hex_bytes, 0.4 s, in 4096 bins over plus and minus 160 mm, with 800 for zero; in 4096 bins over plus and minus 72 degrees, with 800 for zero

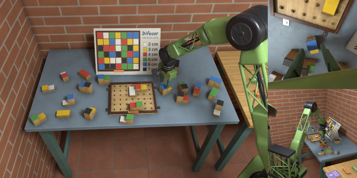R 191 995 919, 0 100 0, -54 0 84, 49. Base. Camera 1074, 0 75 66, 100 -1 0

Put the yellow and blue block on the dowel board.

8027F781A800800800877800800800
